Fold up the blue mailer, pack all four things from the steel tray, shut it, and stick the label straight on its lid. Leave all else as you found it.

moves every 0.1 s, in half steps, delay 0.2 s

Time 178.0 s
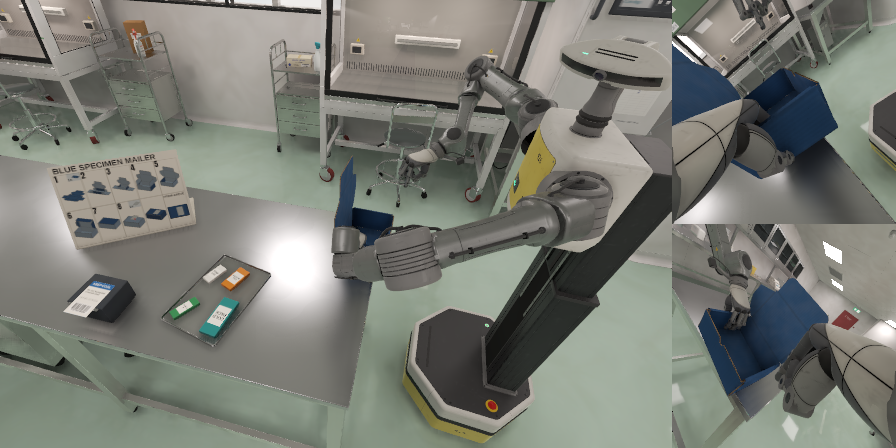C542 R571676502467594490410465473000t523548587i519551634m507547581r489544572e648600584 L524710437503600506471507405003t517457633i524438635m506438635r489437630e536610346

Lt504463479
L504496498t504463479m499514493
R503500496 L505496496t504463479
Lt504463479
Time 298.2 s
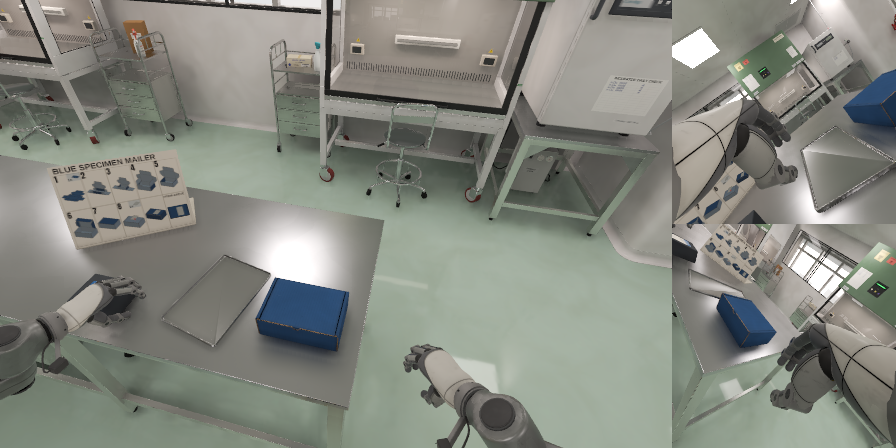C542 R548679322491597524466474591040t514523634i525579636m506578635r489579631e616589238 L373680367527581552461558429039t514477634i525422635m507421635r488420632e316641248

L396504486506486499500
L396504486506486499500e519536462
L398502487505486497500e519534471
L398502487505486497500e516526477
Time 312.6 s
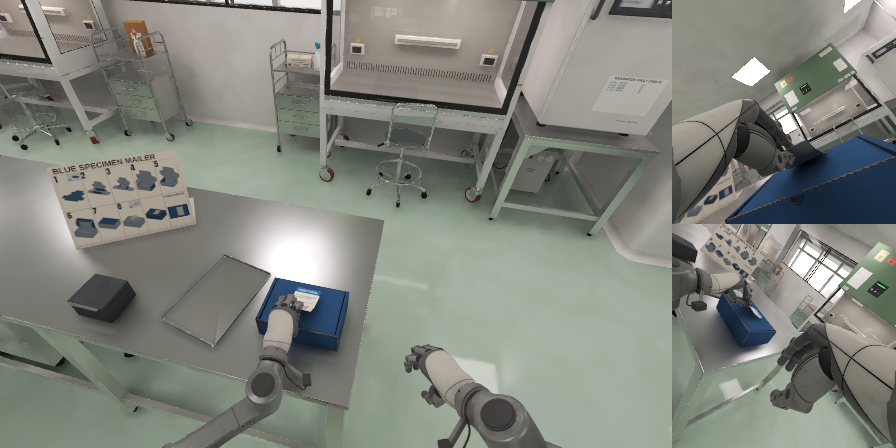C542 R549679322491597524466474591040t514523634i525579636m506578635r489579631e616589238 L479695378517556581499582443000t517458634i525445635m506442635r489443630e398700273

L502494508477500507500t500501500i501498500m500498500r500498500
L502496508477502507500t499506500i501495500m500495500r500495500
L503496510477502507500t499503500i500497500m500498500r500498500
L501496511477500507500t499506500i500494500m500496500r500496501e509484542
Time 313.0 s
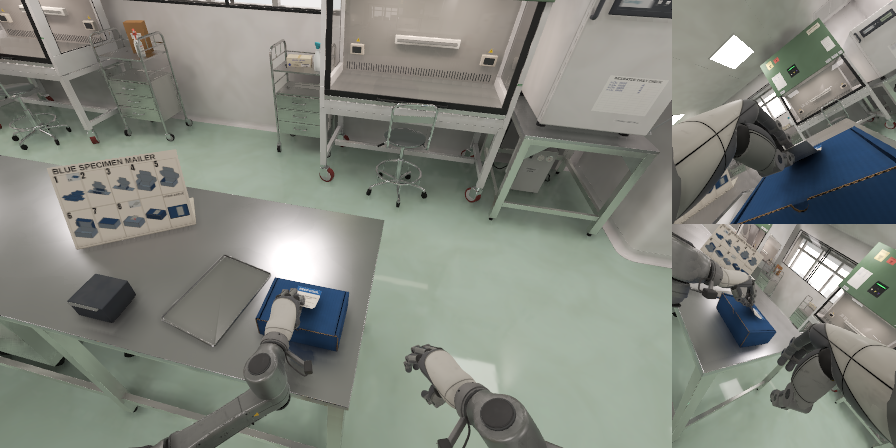C542 R549679322491597524466474591040t514523634i525579636m506578635r489579631e616589238 L479695380514571569495570429001t517459634i525443635m506440635r489441630e400698278

L501496511475500508500m500498500e506480548
L501498511472502507500t499508500i500493500m500494500r500494501
L501502511468504507500i500496500m500497500r500496500
L503504510467504509500t499508500i500494501m500495500r500494500
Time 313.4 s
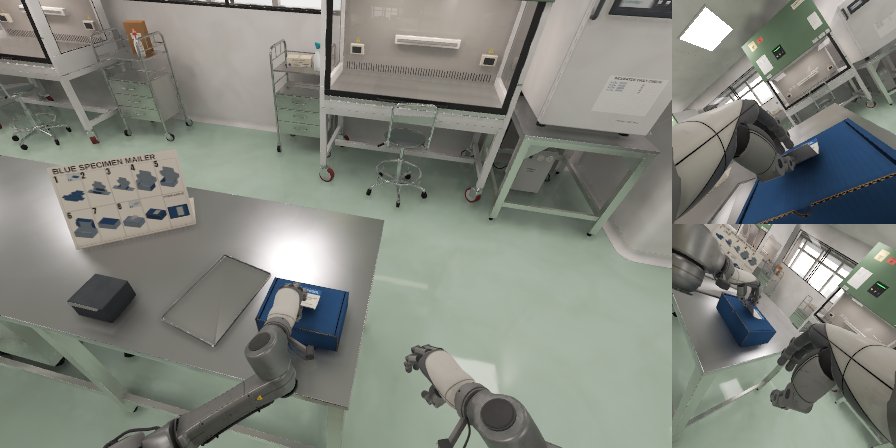C542 R549679322491597524466474591040t514523634i525579636m506578635r489579631e616589238 L480695382511583554491555417013t516465634i525437635m506436635r489436631e402695285

L503506512465504510500t499506500e523472549
L503508512464504508500t499508499i500494500m500494500r500494500e513464560
L501506511467504509500t498510499i500492500m500492500r500492500e506458564
L499506507470502508500t498512499i500490500m500490500r500490500e511464550
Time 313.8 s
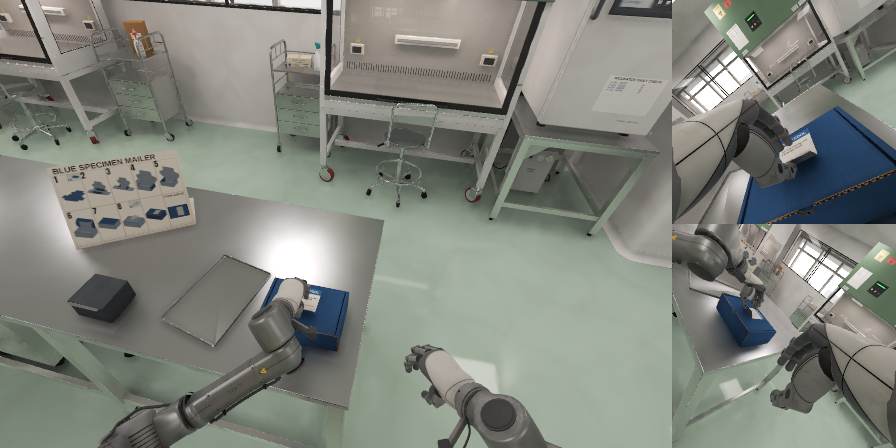C542 R549679322491597524466474591040t514523634i525579636m506578635r489579631e616589238 L481698384507595531485532406028t515474634i525430636m507430635r489429631e407691294

L500506504474502506500t498514499i500490500m500490500r500489500
L500506504474504506500t498514499i500490500m500490500r500489500
L499506503476504505500t499506500i500497500m500497500r500497500
L499506503478502504500t499504500i500496500m500496500r500497500
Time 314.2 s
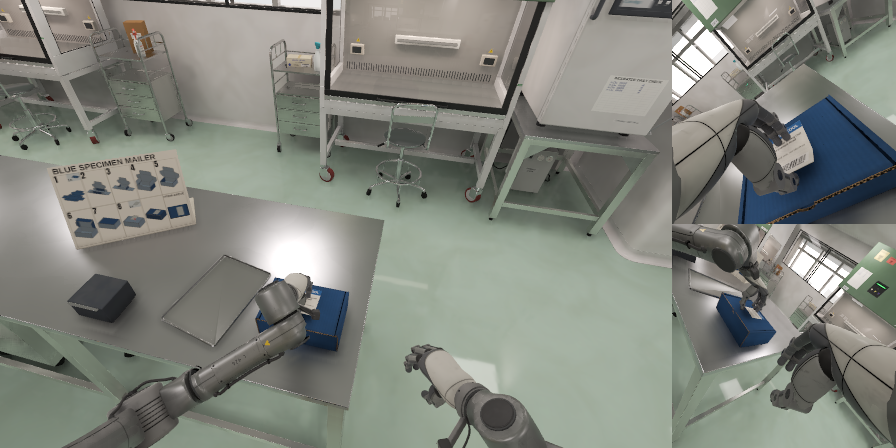C542 R549679322491597524466474591040t514523634i525579636m506578635r489579631e616589238 L482700384502600509482510402055t512489633i525418635m507418635r489417631e409684304

L501506502482502504500t500500501i499493500m500493500r500494500
L499502498490502503500t500497501
L497502493i500492500m500494500r500495500
L495502494t500499501i500490500m500494501r500496500
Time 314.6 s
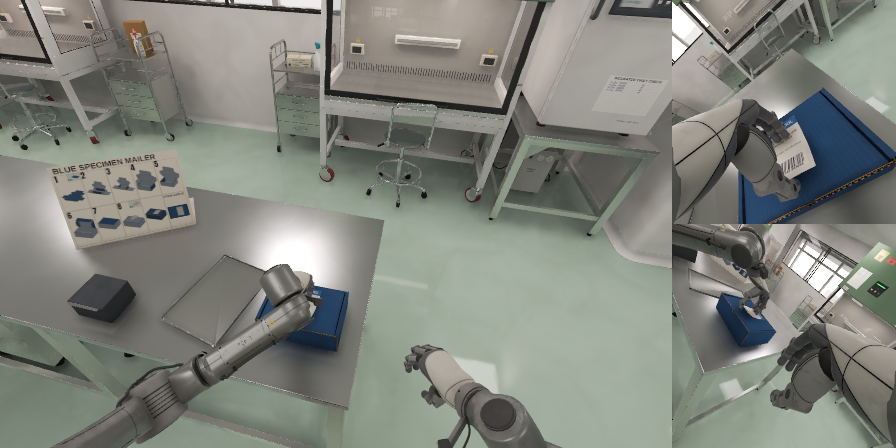C542 R549679322491597524466474591040t514523634i525579636m506578635r489579631e616589238 L482701384498600494480494402066t511494633i524413635m507411635r489410631e413680309

L497500493t500500501i500495500m500497500r500498500
L497500493t499503500i500493500m500495500r500496500
L497500493t500502500m500497500r500498500
L497500493t499505500i501494500m500494500r500495500
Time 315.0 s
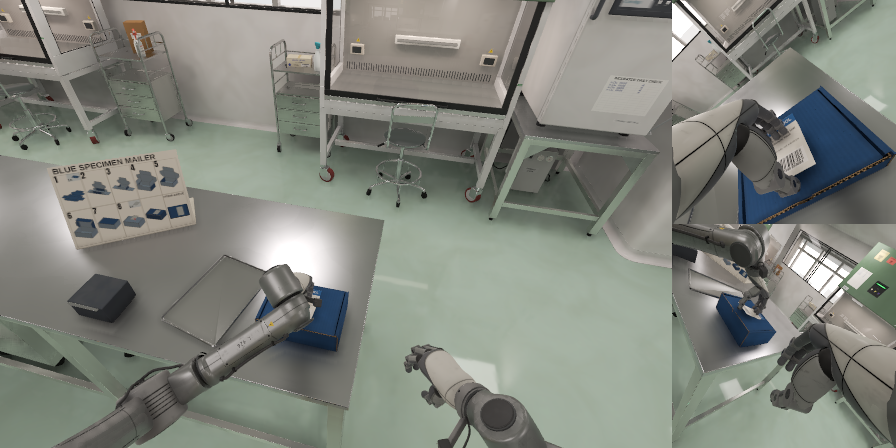C542 R549679322491597524466474591040t514523634i525579636m506578635r489579631e616589238 L482701383498600494479494402072t512492634i524404635m507405635r489405631e413680309

L497500495i501494499m500494500
hold
Li500500499
Li500503501
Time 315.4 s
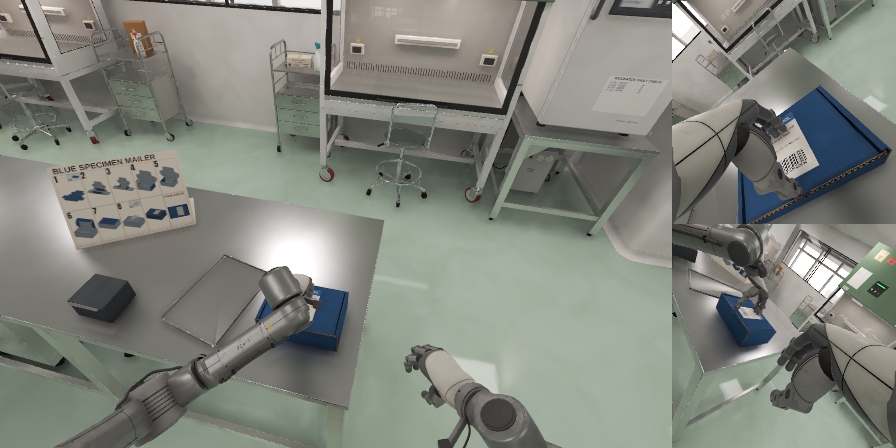C542 R549679322491597524466474591040t514523634i525579636m506578635r489579631e616589238 L481701382498600494479494402083t511497634i525397635m506400635r489400631e413681308

hold
Li500503501m500500501r500501500
L500496500t500498500i500503500m500501500
L502490504502500499500t500490500i499507500m500503500r500502500
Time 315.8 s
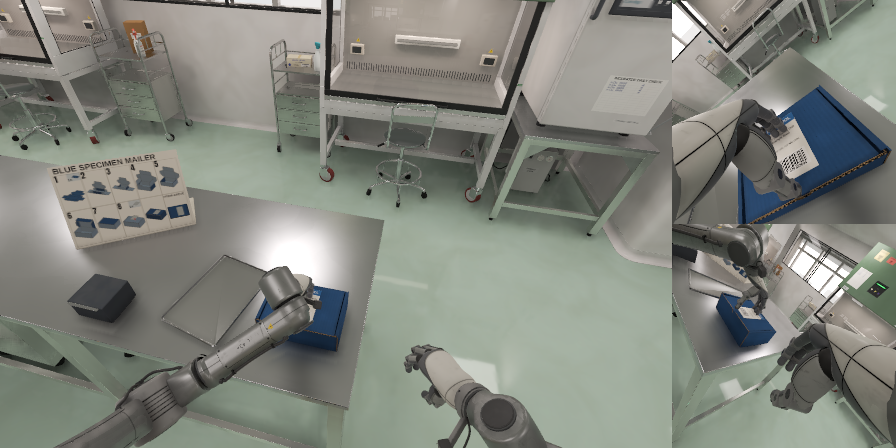C542 R549679322491597524466474591040t514523634i525579636m506578635r489579631e616589238 L481701382498600494479494402082t511498634i525399636m506399635r489400631e413681308

L503488505504500498500t501479500i499512501m500507500r500501500
L504486505504500498500t501478499i499513500m500508500r500501500
L503490505504500498500t499507499i500496499m500500501r500501500
L502494508504500498500t498513499i501494499m500499500r500504500
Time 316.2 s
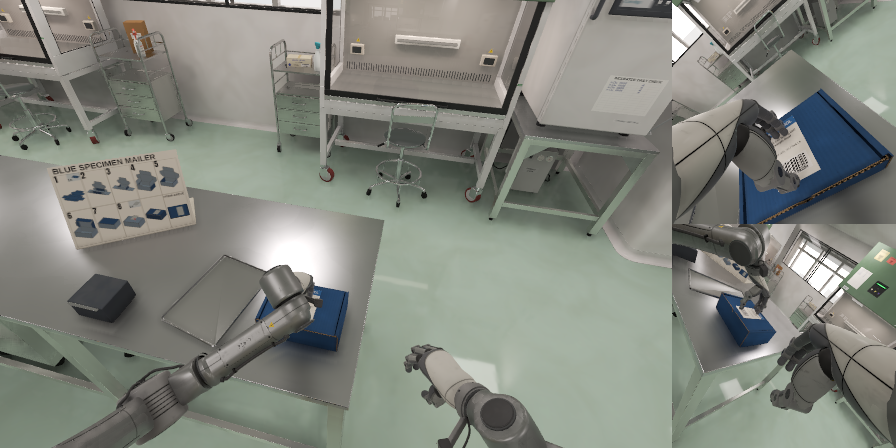C542 R549679322491597524466474591040t514523634i525579636m506578635r489579631e616589238 L482700383499600495480495402060t513483635i524410636m506405635r489401631e413680309

L501498511504500500500t498514500i501492500m500497500r500501500
L502500513504500500500t500503500i501500500m500502500r500503500
L501504511504500498500t500502500i500499500m500499500r500499500
L499508507504500498500
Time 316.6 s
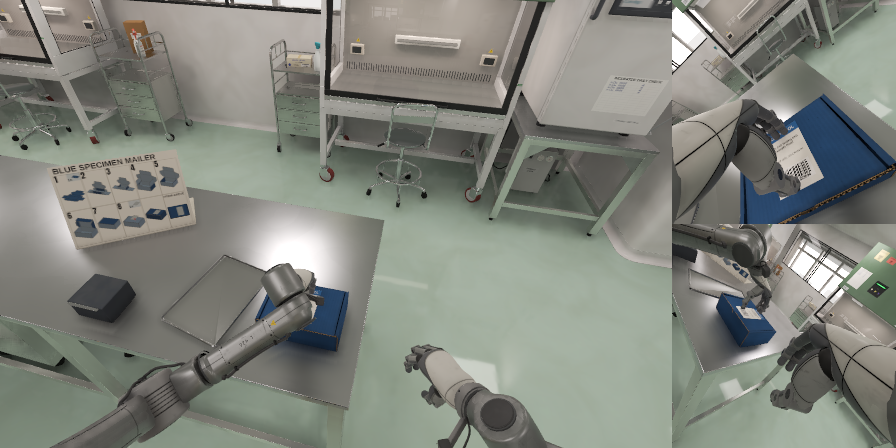C542 R549679322491597524466474591040t514523634i525579636m506578635r489579631e616589238 L483699386499600498479498402072t511493634i525405635m506404635r489404631e414679309

L497516504m500499500r500499500
L498518501
L497510499
hold
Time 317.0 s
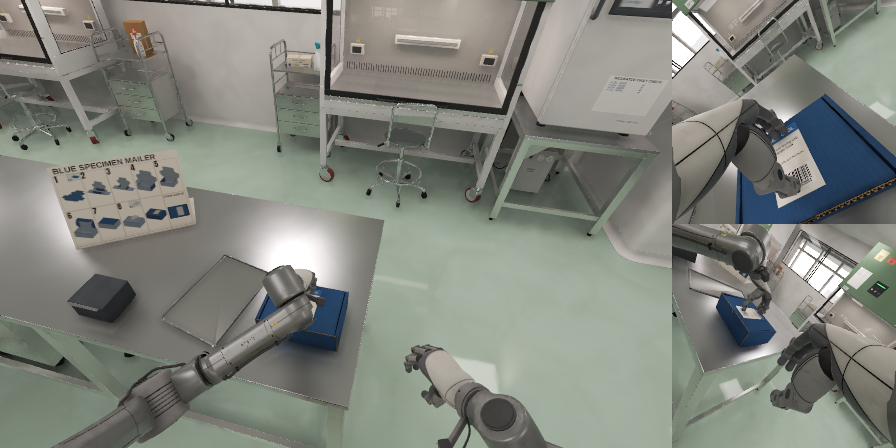C542 R549679322491597524466474591040t514523634i525579636m506578635r489579631e616589238 L484702387500600500479500402073t511494634i525405635m506404635r489403631e414679309

hold
L498492501
L498480501t500498500i500502500m500502500r500502500
L497480499i500501500m500501500r500504500
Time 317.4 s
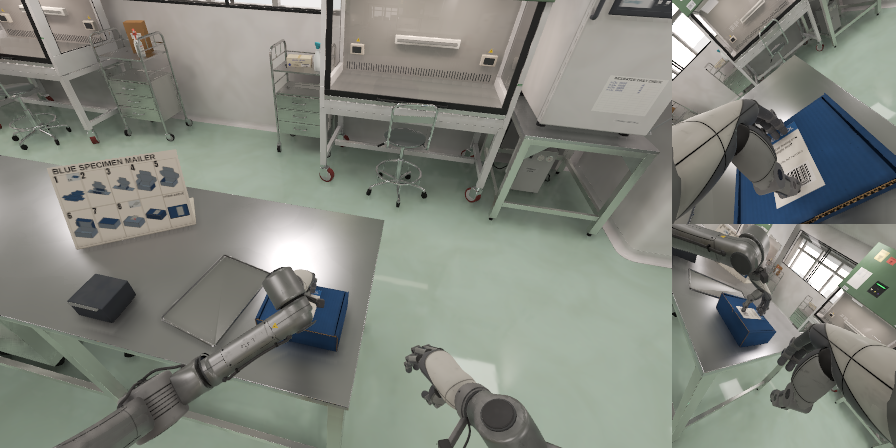C542 R549679322491597524466474591040t514523634i525579636m506578635r489579631e616589238 L484702388500600501479501402073t511494634i525405635m506404635r489403631e414680309

L496488495t501489500i500506500m500503500r500506500
Lt500499500i500502500m500501500r500501500
L496496495t500498500i500504500m500504500r500502500
L496498495t500497500i500505500m500507500r500505500
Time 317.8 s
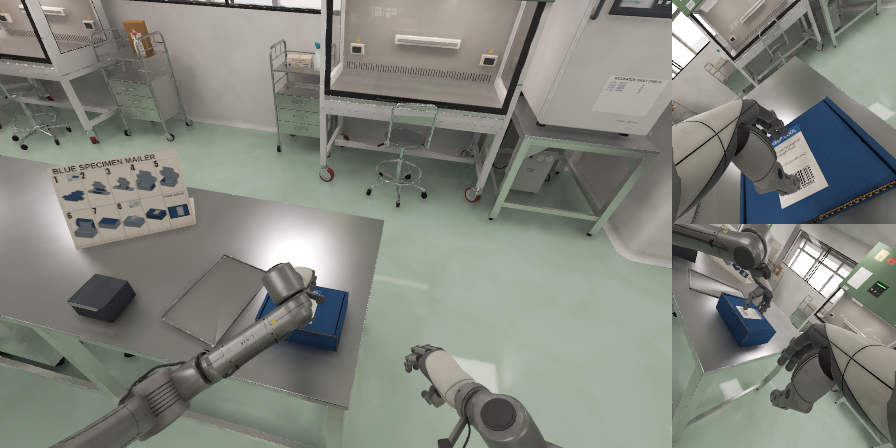C542 R549679322491597524466474591040t514523634i525579636m506578635r489579631e616589238 L484699388500600500479500402064t512487634i525408635m506407635r489408631e414679310

L496500495t501494500i500507500m500510500r500507500
L495498494t501491500i500508500m500511500r500508500
L495498494t502490500i500509500m500511500r500509500
L496498495t502490500i500510500m500505500r500510500
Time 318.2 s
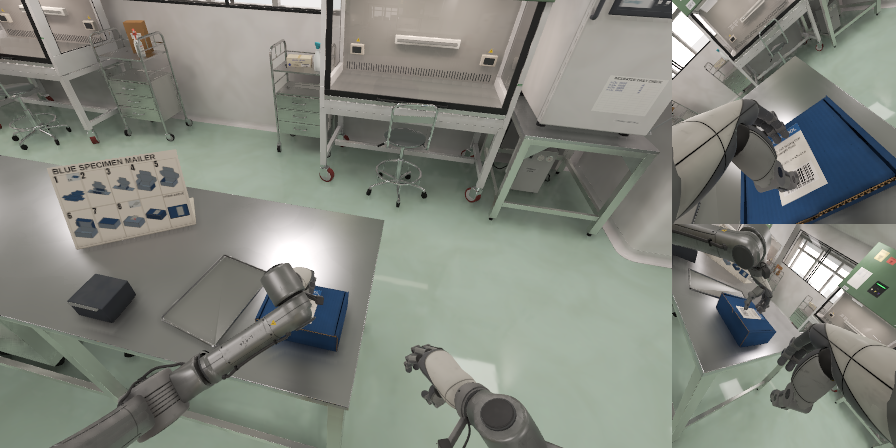C542 R549679322491597524466474591040t514523634i525579636m506578635r489579631e616589238 L483699387500600500479500402053t513484634i525415635m506415635r489414631e414679309

L496498495t501491500i500505500m500505500r500510500
L496498495t501491500i500505500m500505500r500505500
L497498495t501492500i500505500m500506500r500505500
L497502495t500497500i500505500m500505500r500505500
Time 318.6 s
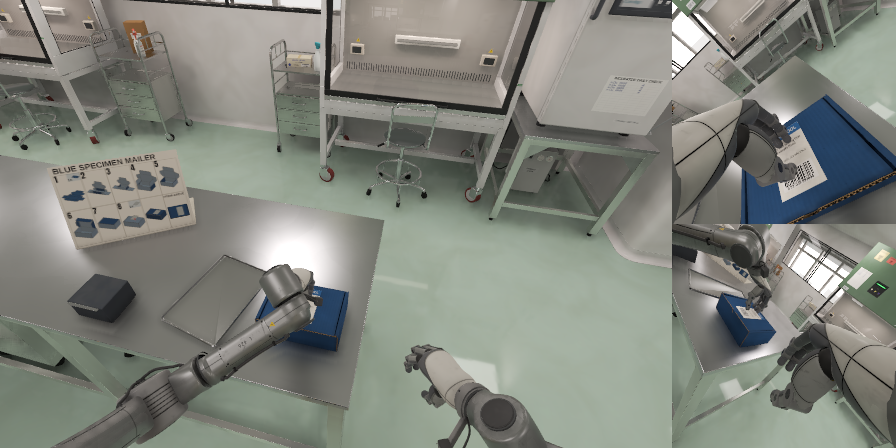C542 R549679322491597524466474591040t514523634i525579636m506578635r489579631e616589238 L483699386500600500479500402031t515472634i525425635m506425635r489426631e413680309

L496508497t500498500i500505500m500505500r500505500
L497514499t500498500i500505500m500505500r500504500
L497518499t501491498i499505499m500503499e496502500
L497512499t502480493i499511496m500505497e496500500
